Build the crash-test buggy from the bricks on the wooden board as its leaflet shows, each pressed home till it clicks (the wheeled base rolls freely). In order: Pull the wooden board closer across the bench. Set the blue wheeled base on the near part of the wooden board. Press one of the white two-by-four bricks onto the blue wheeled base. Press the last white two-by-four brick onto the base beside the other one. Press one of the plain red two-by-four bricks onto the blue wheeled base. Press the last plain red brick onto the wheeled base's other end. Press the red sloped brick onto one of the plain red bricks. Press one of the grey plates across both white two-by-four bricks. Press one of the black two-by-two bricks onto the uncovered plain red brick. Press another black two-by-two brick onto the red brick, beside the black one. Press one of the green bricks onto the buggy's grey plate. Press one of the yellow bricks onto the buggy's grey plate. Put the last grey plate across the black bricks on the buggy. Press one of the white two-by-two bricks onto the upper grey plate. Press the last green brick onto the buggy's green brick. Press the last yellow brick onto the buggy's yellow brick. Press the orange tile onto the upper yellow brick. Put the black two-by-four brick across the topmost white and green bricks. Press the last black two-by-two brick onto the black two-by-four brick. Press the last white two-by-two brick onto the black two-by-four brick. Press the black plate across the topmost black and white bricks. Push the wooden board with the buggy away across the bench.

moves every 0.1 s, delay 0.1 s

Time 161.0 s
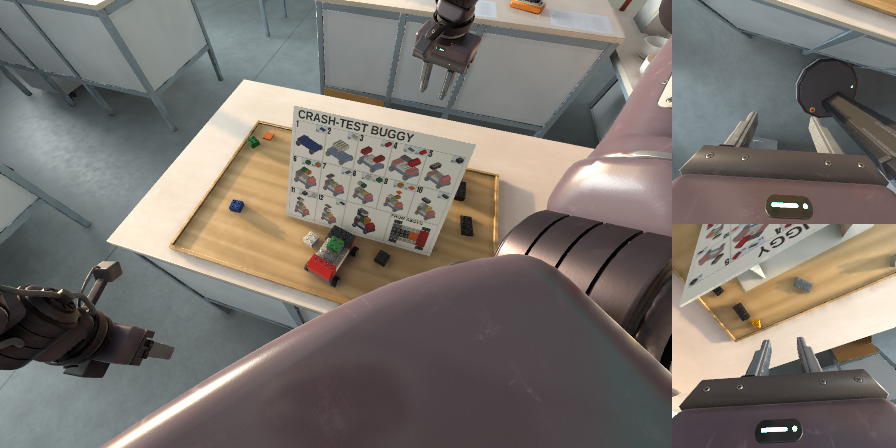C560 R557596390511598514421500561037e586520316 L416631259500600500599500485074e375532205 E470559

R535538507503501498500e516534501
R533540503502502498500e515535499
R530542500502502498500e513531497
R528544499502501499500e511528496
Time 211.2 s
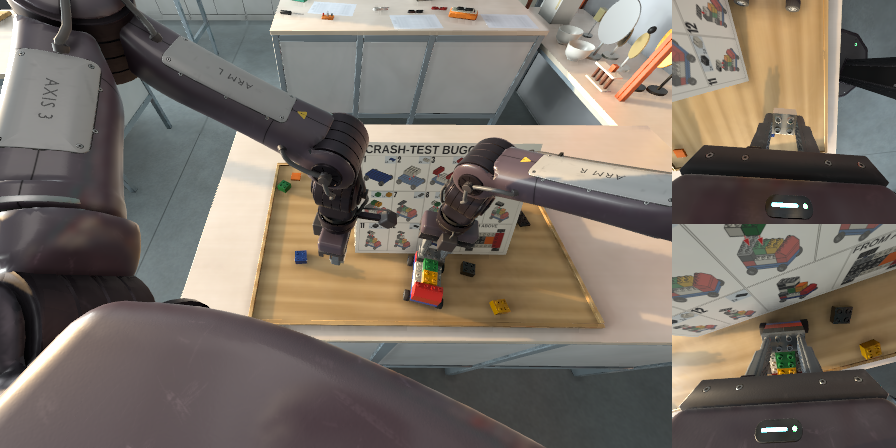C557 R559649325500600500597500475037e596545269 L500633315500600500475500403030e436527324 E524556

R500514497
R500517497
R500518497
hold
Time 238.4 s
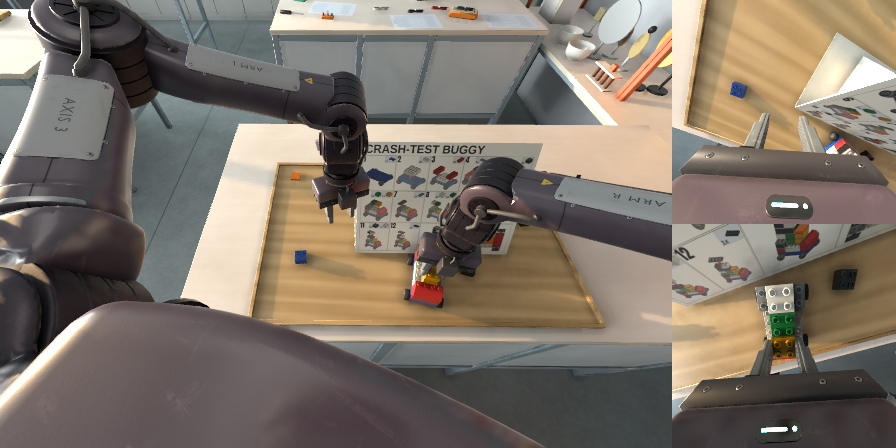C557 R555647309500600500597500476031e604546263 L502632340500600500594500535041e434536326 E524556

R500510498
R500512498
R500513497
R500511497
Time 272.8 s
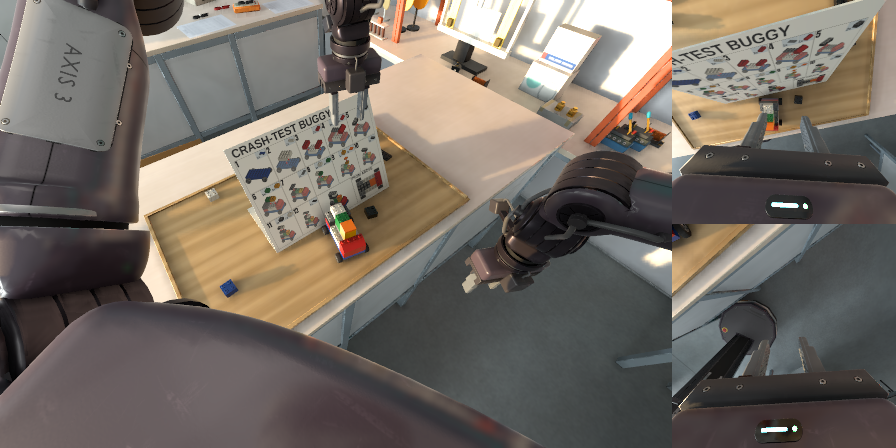C557 R571632296500600500599500516042e616535244 L503591378501600500595499532047e455513319 E524556

L450493518500496500500
L450496516500497500500
L450499515500497501500
L450501513501497501500
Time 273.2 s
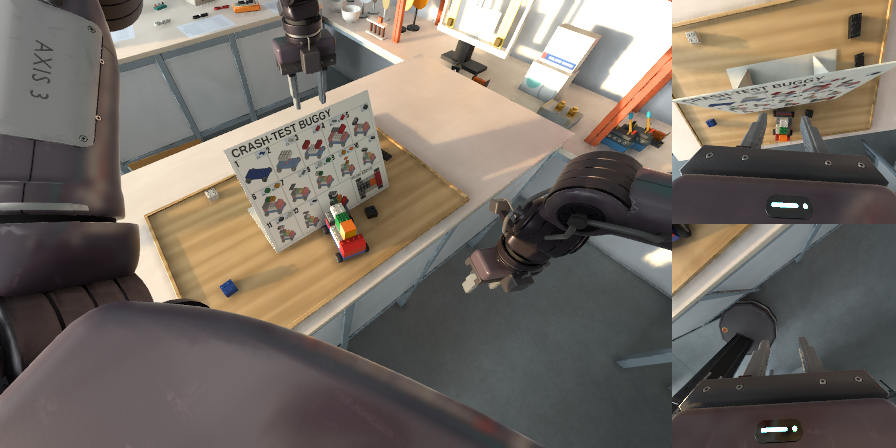C557 R571632296500600500599500516042e617535244 L482588386501600500593499537047e446512318 E524556

L450506511501497500500
L450509510500497500500
L451514508500496501500
L452518507500496501500
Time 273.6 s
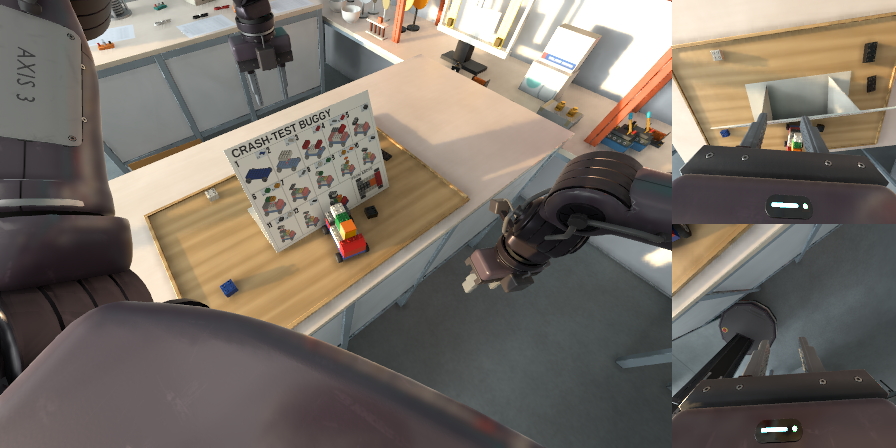C557 R571632296500600500599500516042e617535244 L460590393501600500591499541047e438515319 E524556

L454522504500496500500
L456526502500497500500
L458529499501497500500
L461533497501496500500
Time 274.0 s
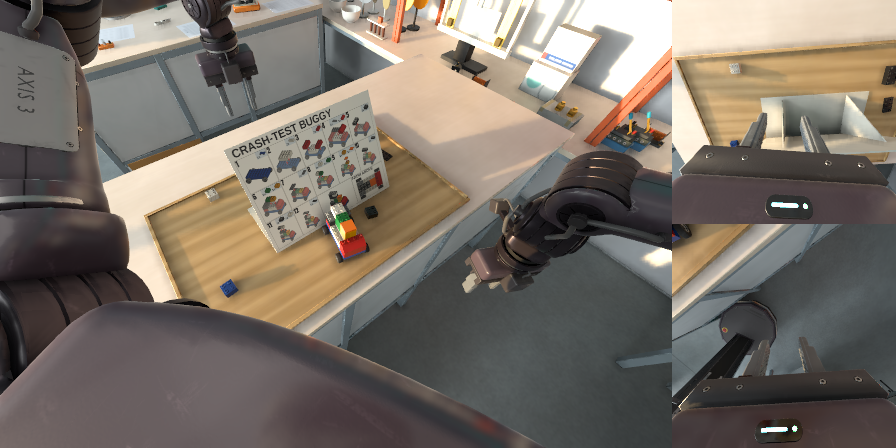C557 R571632296500600500599500516042e617535244 L439600396501600500589499546047e430522320 E524556

L464536495500496501500e485526503
L467538494500497501500e486529503
L470540493500497500500e485530501
L472541491501497500500e487527500
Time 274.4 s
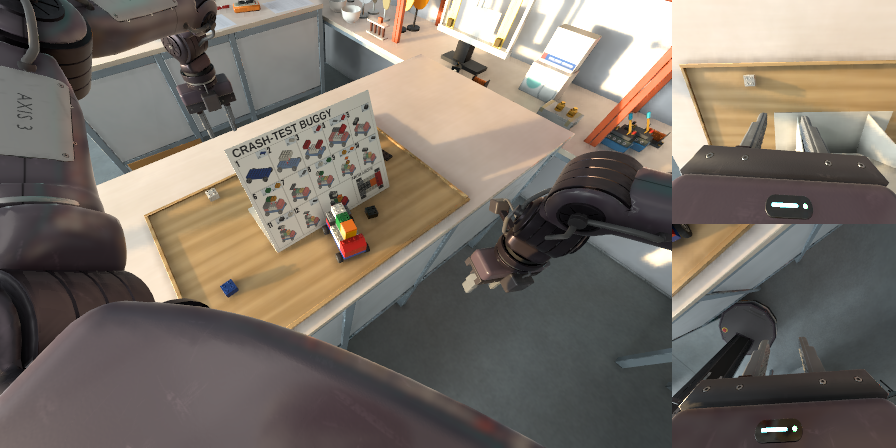C557 R572632296500600500599500516042e617535244 L423616395500600500586500551047e420532320 E524556

L474542490501497500500e489528499
L477543488501497500500e490530498
L477543488500497500500e495529500
L477542489500497500500e499527501
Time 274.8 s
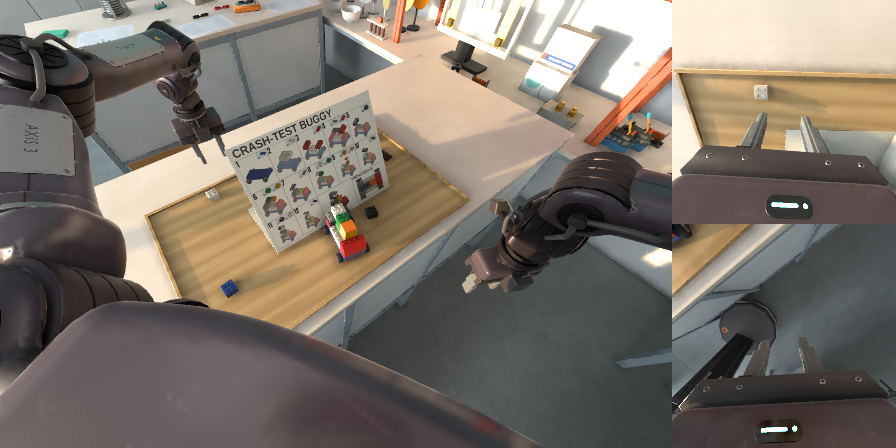C557 R572632296500600500599500516042e617536244 L411637391501600500584499555047e413545319 E524556

L481536490501498500500e499526499
L484529491501498500500e501520500
L488521492
L494512495
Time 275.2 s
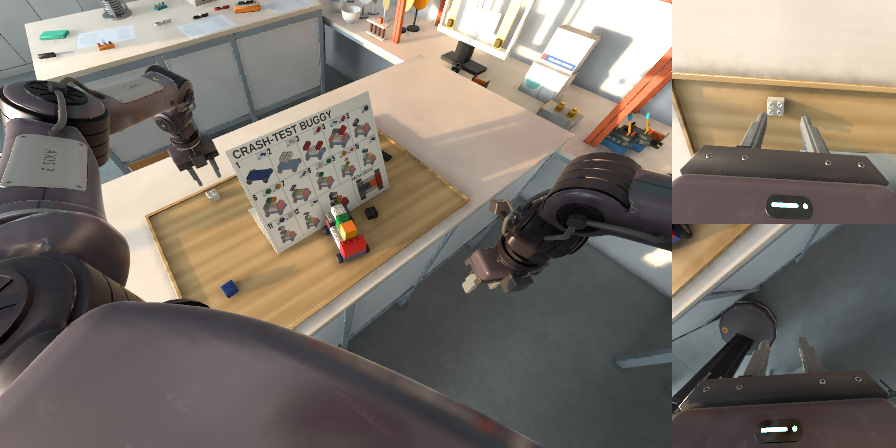C557 R572632296500600500599500516042e617536244 L402653388501600500582499558047e411555318 E524556

L498504497
hold
hold
hold
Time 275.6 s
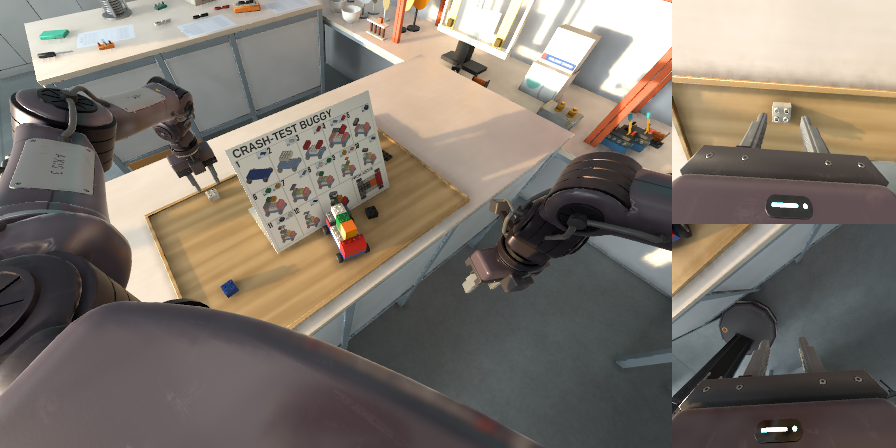C557 R572632296500600500599500516042e617536244 L400657387501600500582499558047e411556318 E524556

L500499497500499500500
L500500497
L501506495500499500500
L502513493500498500500
L501516494
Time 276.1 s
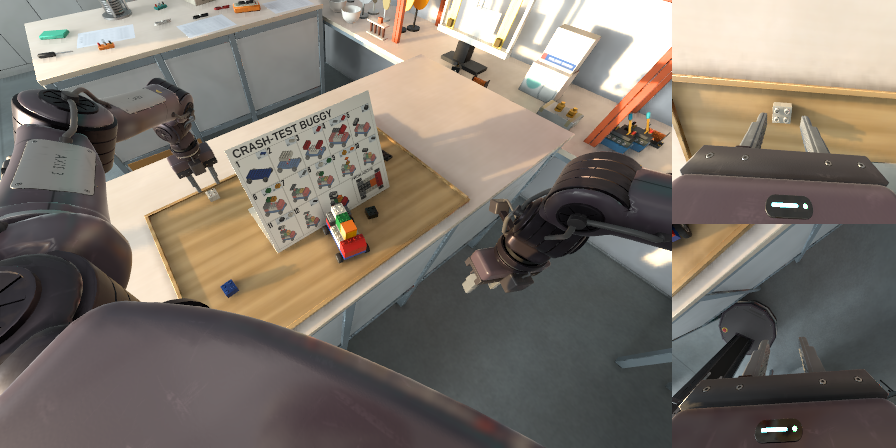C557 R572632296500600500599500516042e617536244 L400658387501600500581499559047e411557318 E524556

L501516496
L501513497
L501510497500500500471
L501505498
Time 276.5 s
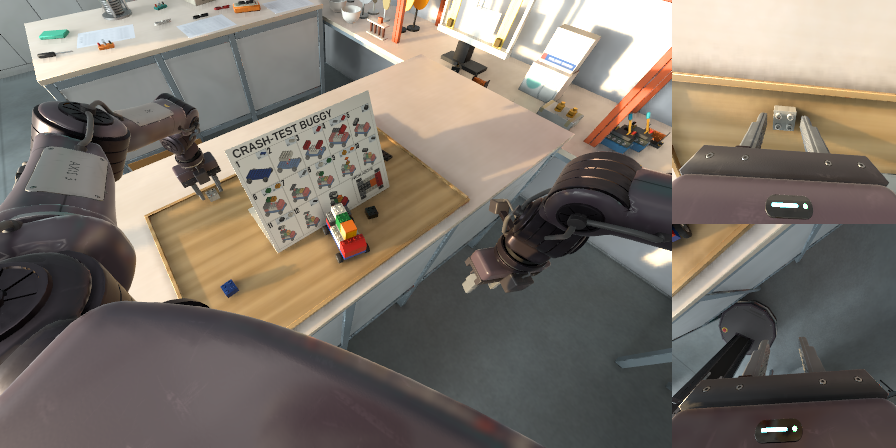C557 R572632296500600500599500516042e617536244 L400665385501600500580499560047e413561318 E524556

L501501498
hold
hold
hold
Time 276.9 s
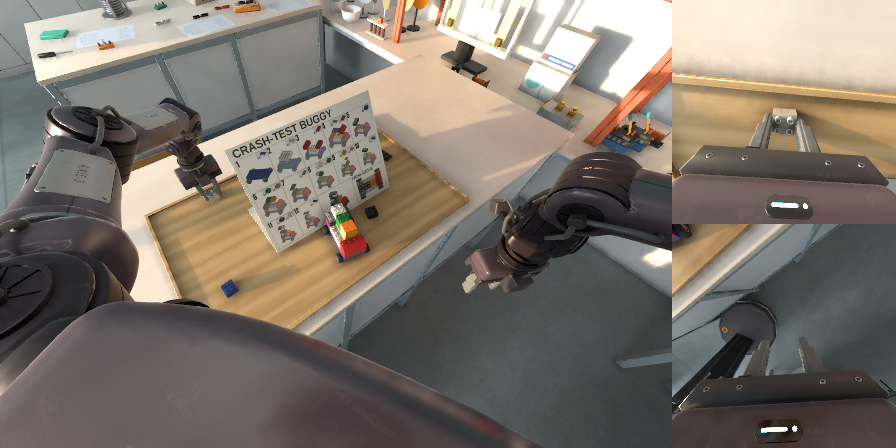C557 R572632296500600500599500516042e617536244 L400667385501600500580499560031e414563318 E524556

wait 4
L502498496
L503497495
hold
hold
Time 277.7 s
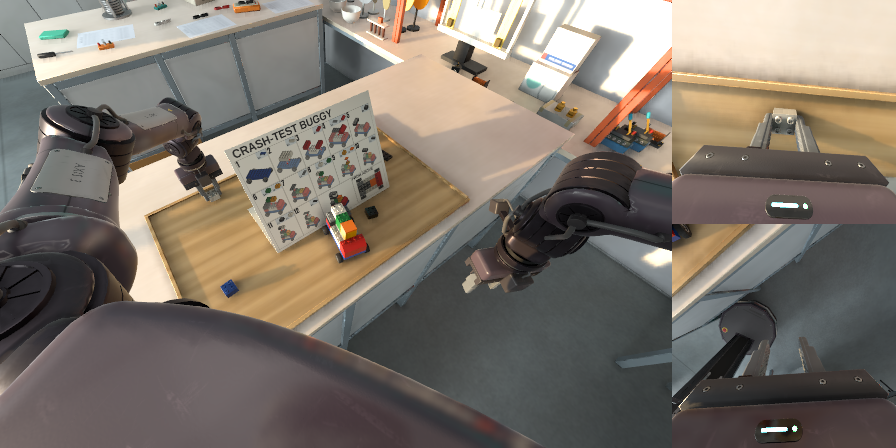C557 R572632296500600500599500516042e617536244 L401667385501600500580499560030e413562318 E524556

L501498498
hold
L501496498
L501486497
L501474498
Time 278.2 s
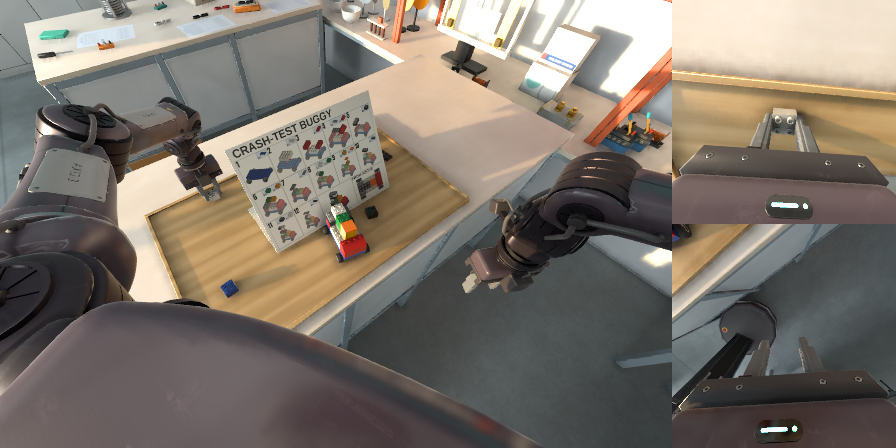C557 R572632296500600500599500516042e617536244 L401666385501600500580499560030e413562318 E524556

L504464499500498500500
L509458501500495500500
L515454504500492500500
L519452506500491500500
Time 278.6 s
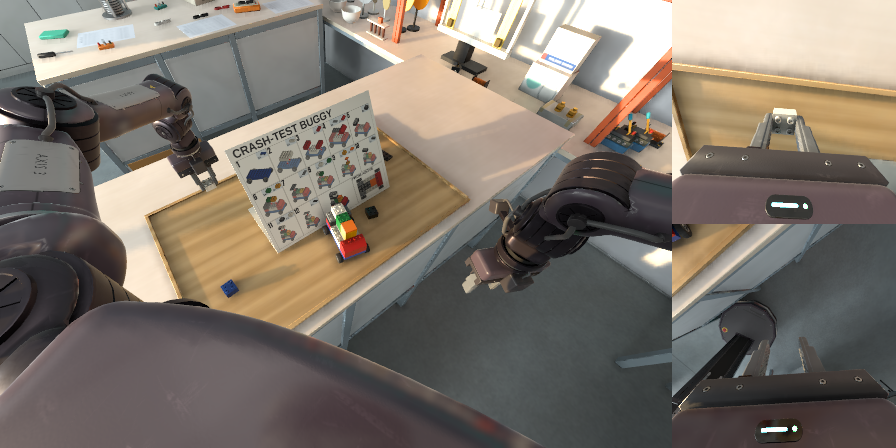C557 R572632296500600500599500516042e617536244 L403652386501600500578499563030e408554316 E524556

L521451507500490501500
L521451507499490500500
L521452506499490500500
L521452506500490500500e519478509
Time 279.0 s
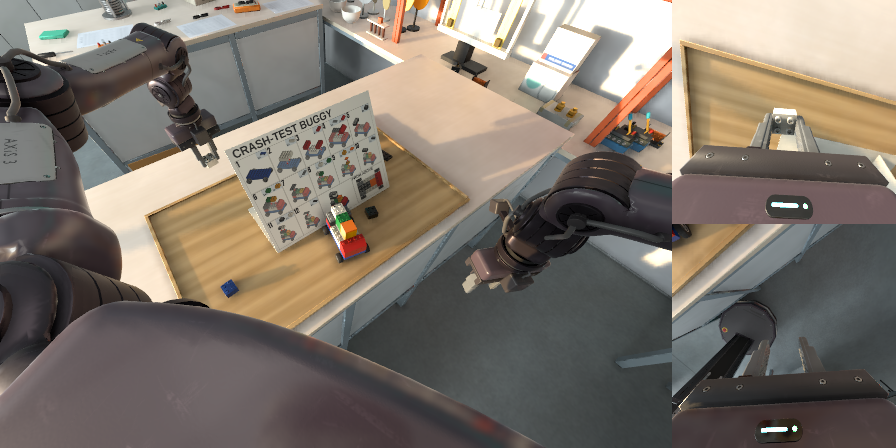C557 R572632296500600500599500516042e617536244 L411631390501600500568499574030e409546317 E524556

L523452505500490500500e523472509
L525452504500490500500e527467508
L527455501500490500500e527466505
L531457498500489500500e526469503
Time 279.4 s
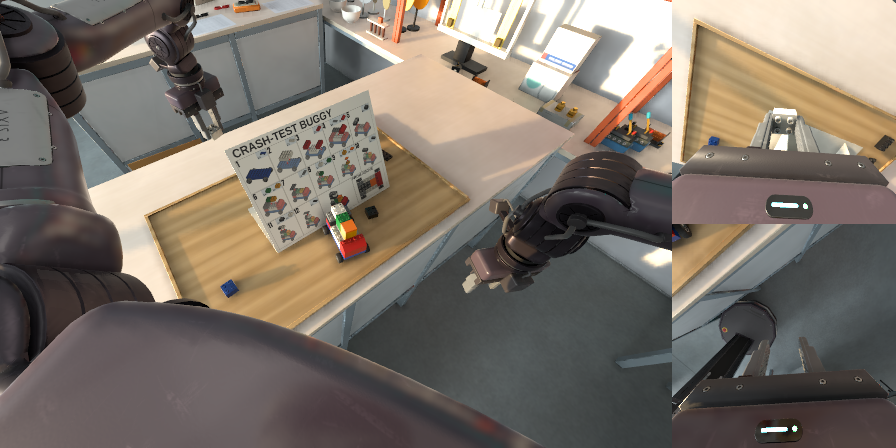C557 R572632296500600500599500516042e617535244 L421611393501600500555499583030e416533319 E524556

L535461494500488500500e524472501
L539466491500488500500e521475498
L542473486499487500500e518479497
L545480481499487500500e514483497
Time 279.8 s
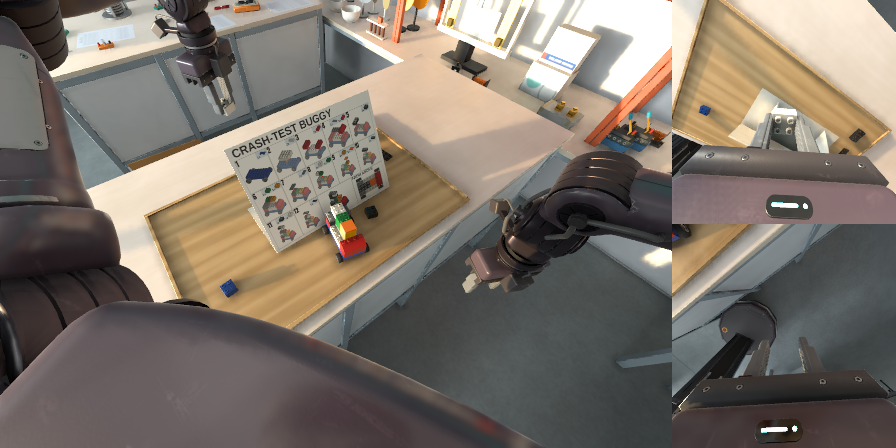C557 R572632296500600500599500516042e617535244 L436593392501600501540499592030e423520317 E524556

L547488478500487500500e508488497
L547494475500487500500e505494498
L544502472500487499500e502499501
L542511470500486499500e499504502
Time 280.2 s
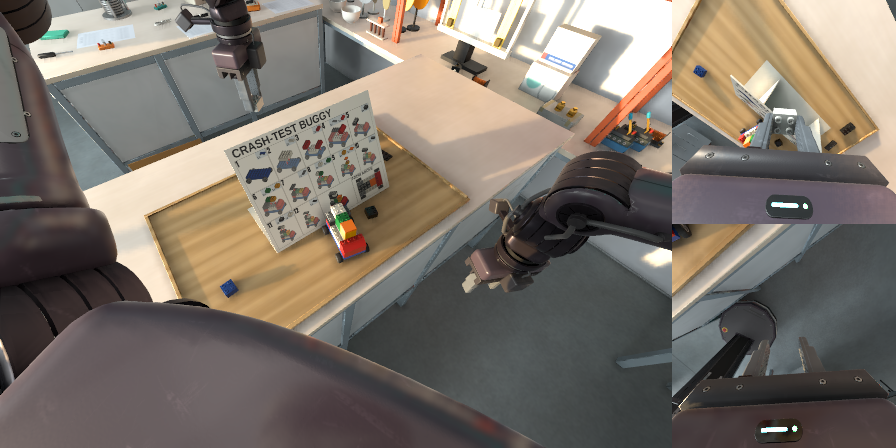C557 R571632296500600500599500516042e617535244 L456588383500600501521499598030e425514315 E524556

L538519469500486499500e499507504
L533525468499487499500
L527530468499487499500
L523534468500488499500
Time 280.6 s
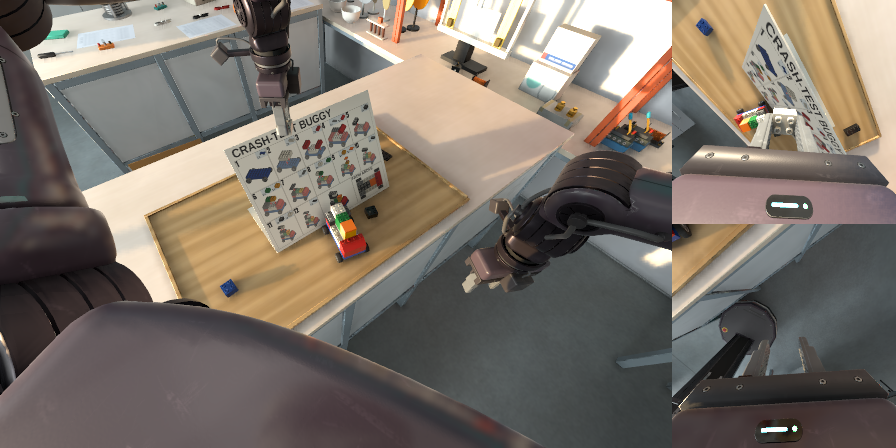C557 R571632296500600500599500516042e617535244 L473595371500600500500500600030e423516315 E524556

L519538469500488500500
L515540470500489500500
L512541470500490499500e501516507
L510542471500491499500e503515507
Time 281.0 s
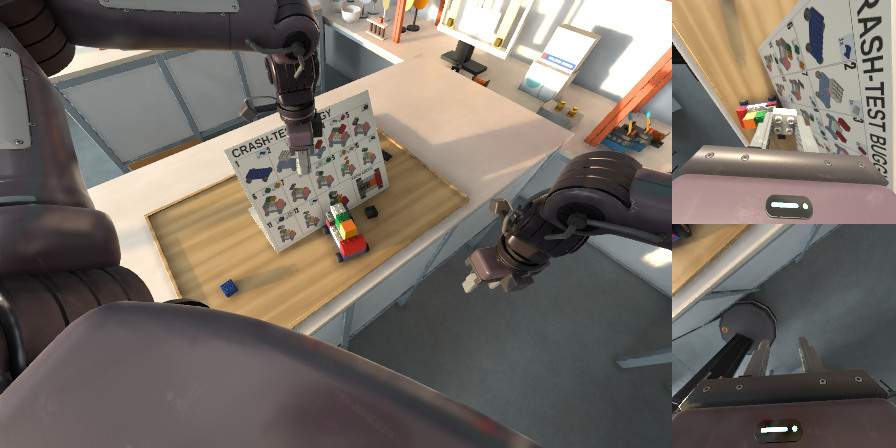C557 R571632296500600500599500516042e617535244 L481612358500600500482500598030e421524318 E524556

L508543472500491499500
L506541474500492500500
L504536477500493500500
L503529481500494500500
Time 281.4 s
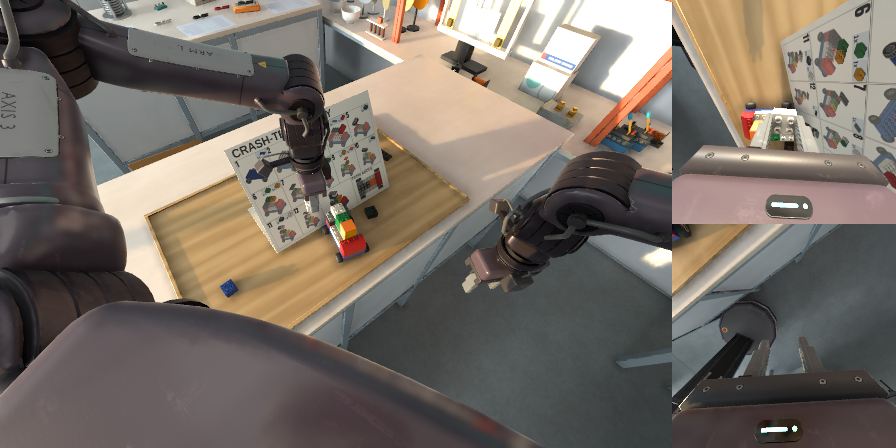C557 R571632296500600500599500516042e617535244 L485631346500600500469500595030e422531321 E524556

L502520486500495499500
L501512491500497499500
L500505495
L500501498
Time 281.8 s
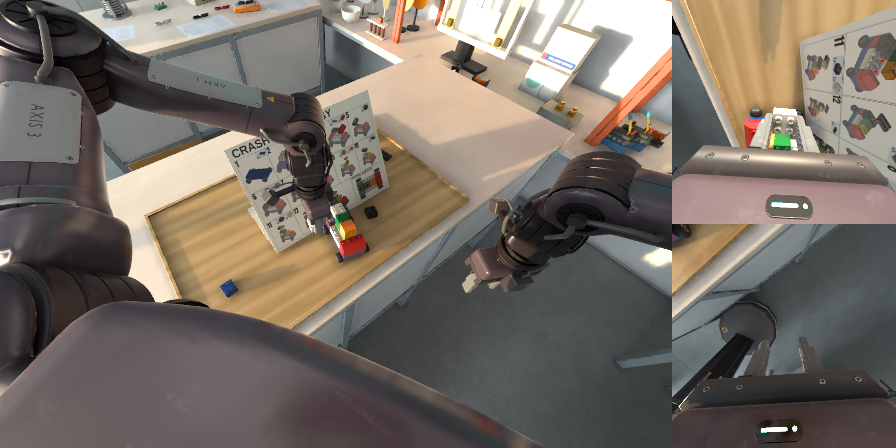C557 R571632296500600500599500516042e617535244 L486641340501600500462500592030e422537322 E524556

hold
hold
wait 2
L499500500
L498500500
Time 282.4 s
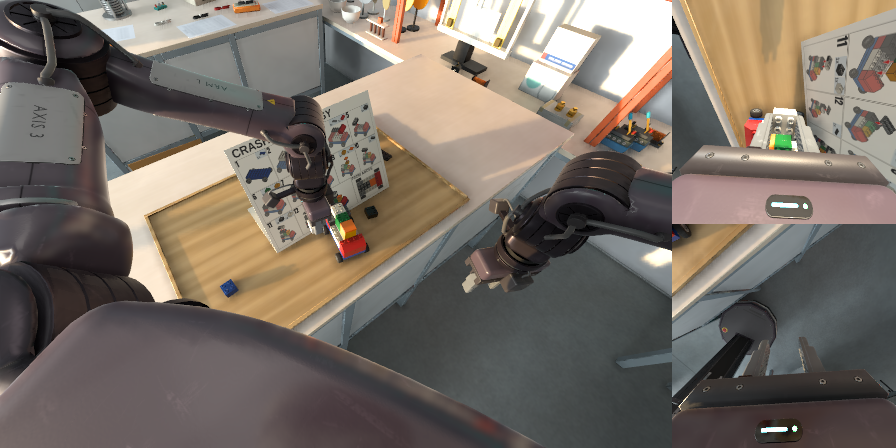C557 R571632296500600500599500516042e617535244 L486642340501600500462500592030e422537323 E524556

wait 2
L500499499
hold
E493500
E470501
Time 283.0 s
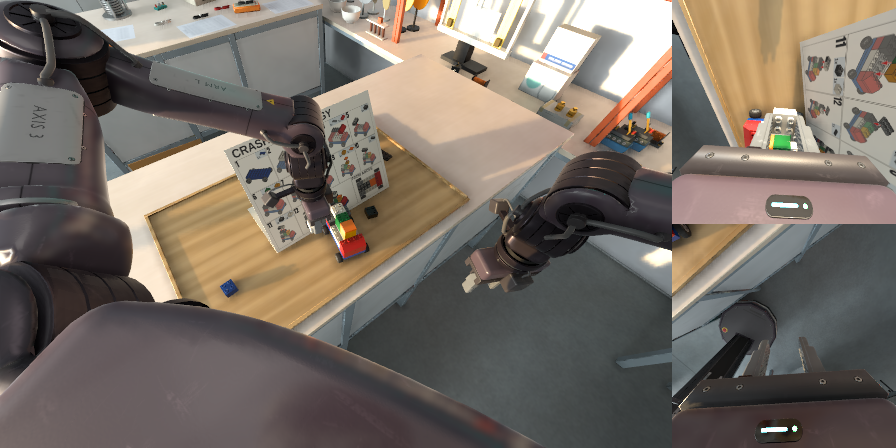C557 R571632296500600500599500516042e617535244 L486642340501600500462500592030e422537322 E524556

E437501
E404502
E382502
E373502
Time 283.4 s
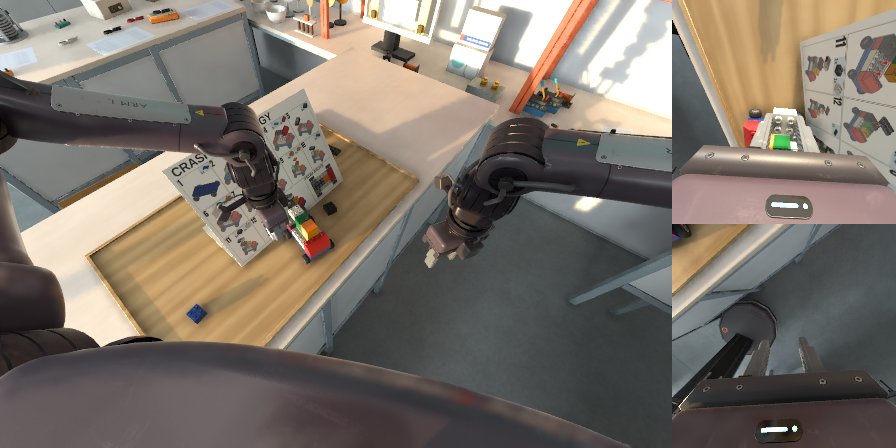C557 R549632314500600500590500543042e607535277 L455642332501600501437500578030e399537297 E507556

E381502
E403502
E438501
hold
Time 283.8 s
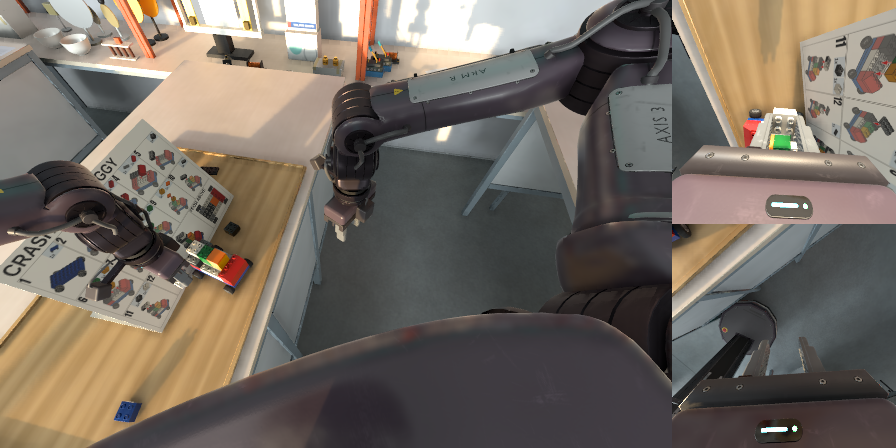C558 R503632327500600500559500581042e571535322 L411642299500600501408500539030e378537241 E479557

hold
hold
hold
hold
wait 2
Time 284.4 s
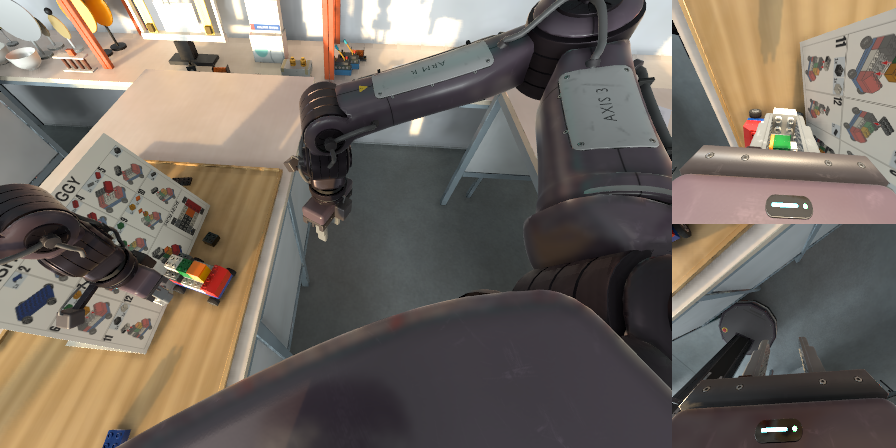C558 R496632328500600500553500585042e565535327 L406642292500600501405500533030e377537233 E475557

B501498502
B502495508
B503490516
B505486523
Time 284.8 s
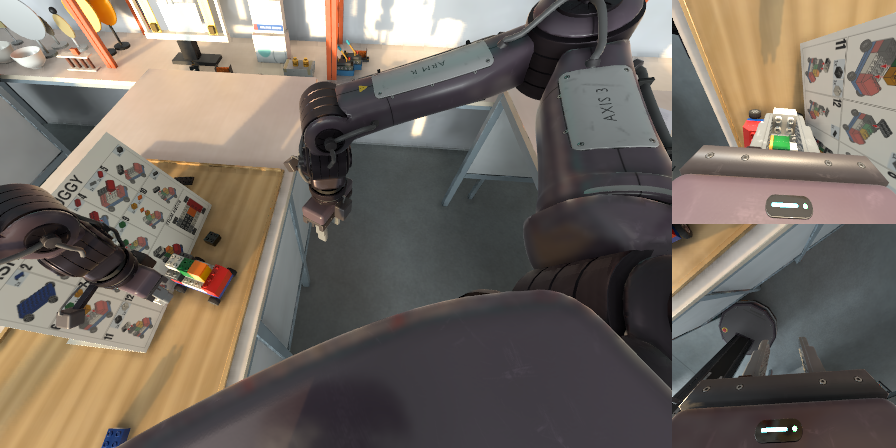C558 R496631328500600500553500585042e565535327 L406642292500600501405500532030e377537234 E475557

B506482530
B508478536
B509474542
B511471548
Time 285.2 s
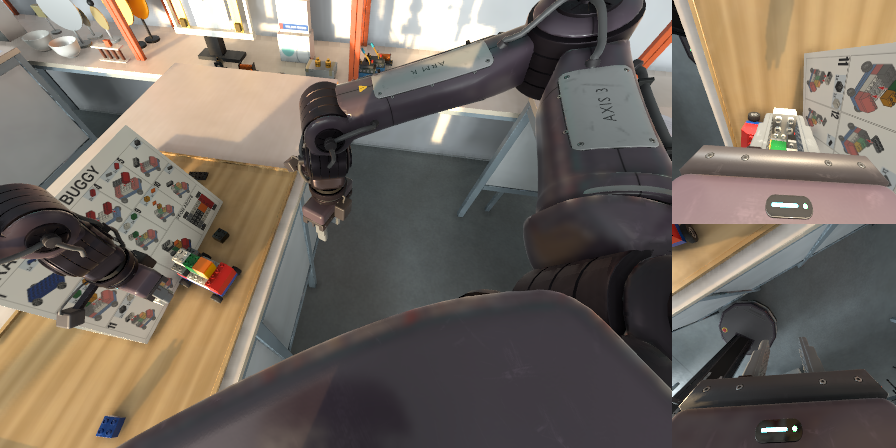C558 R496631328500600500553500585042e565535325 L406642293500600501405500533030e377537234 E475557

B513468555
B514465560
R501500500 B515462564
B516459568
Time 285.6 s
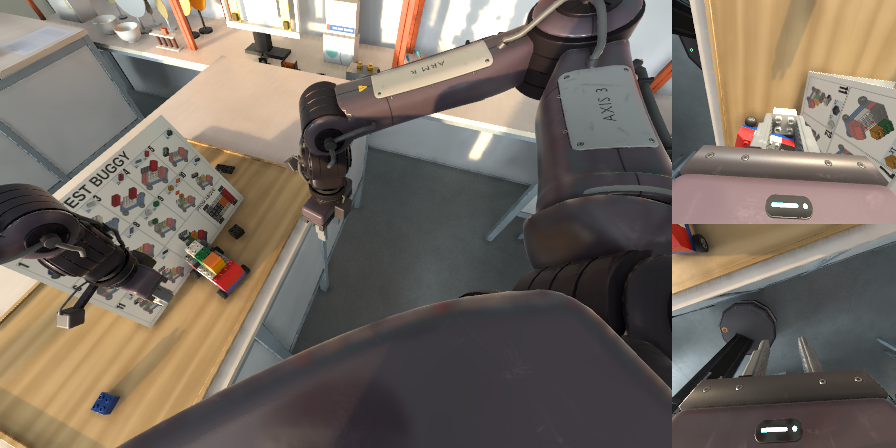C558 R496632328500600500553500585042e566535324 L406642292500600501405500532030e376537235 E475557

B517457572
B518455575
B519454578
B520452581
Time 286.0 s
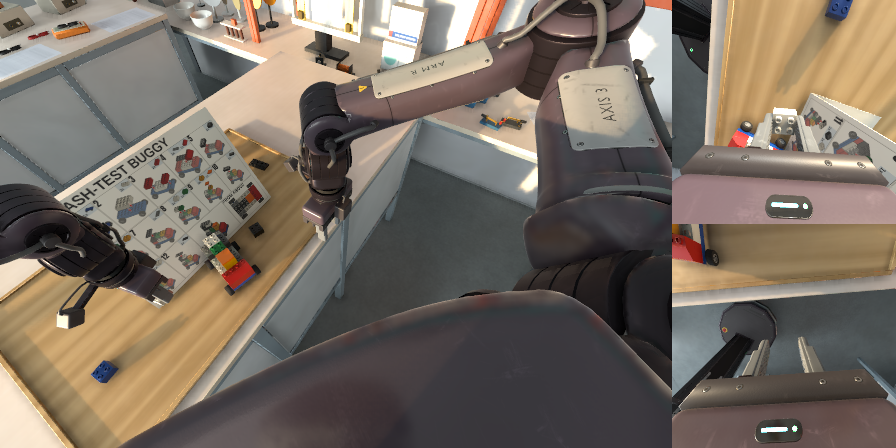C558 R496632328500600500553500585042e566535324 L406642293500600501405500533030e376537235 E475557

B520452582
B520451582
B520451582
B520451583
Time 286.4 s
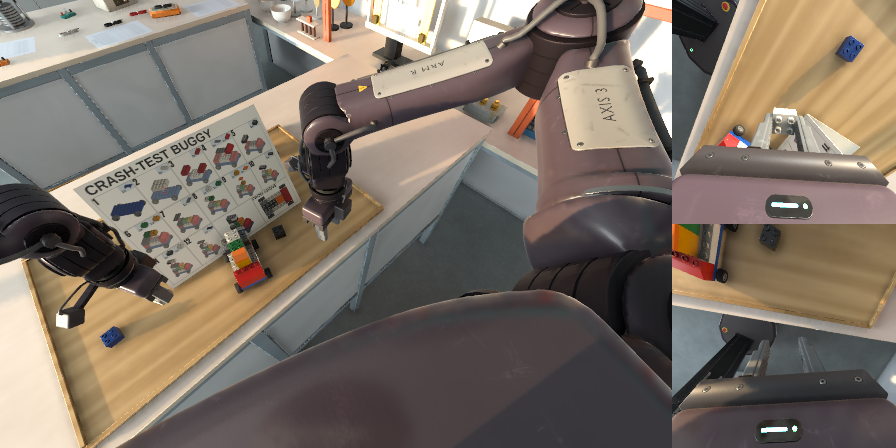C558 R496632328500600500553500585042e566535323 L406642292500600501405500533030e376537235 E475557

B520452582
B520453580
B519454578
B518456575
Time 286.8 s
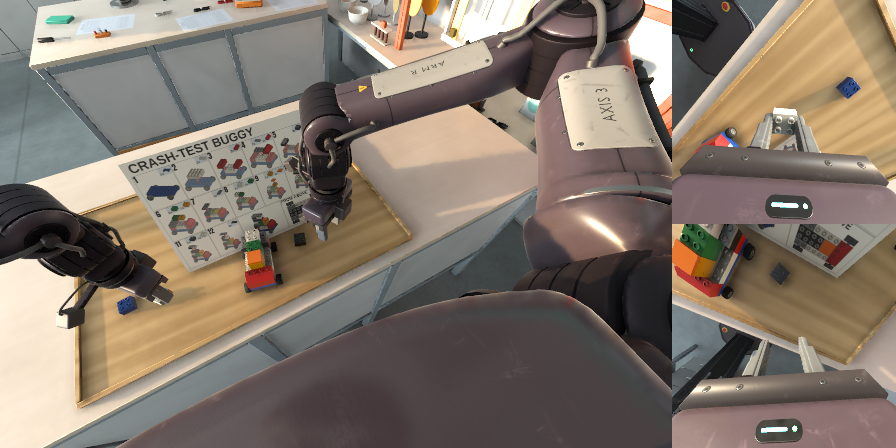C558 R496632328500600500553500585042e565535324 L406642292500600501405500533030e375537235 E475557

B517457571
B516459567
B515462564
B514466559
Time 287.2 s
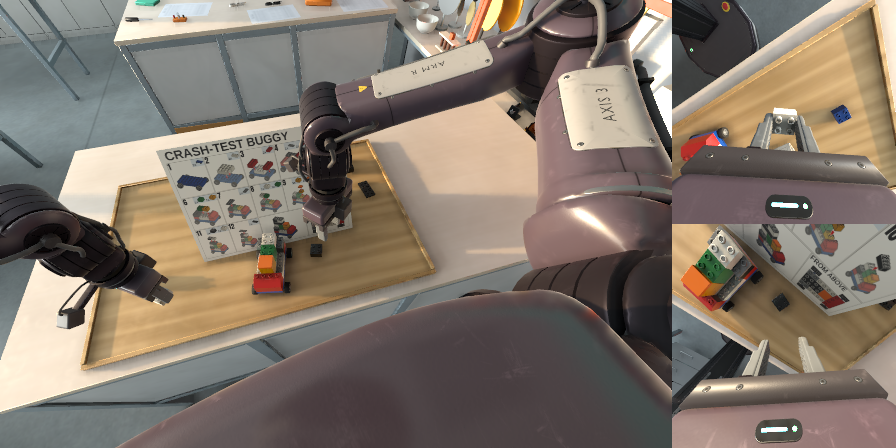C558 R496632328500600500553501585042e565535324 L406642292500600501405500533030e376537234 E475557

B512469553
B511472547
B509475542
B507478536
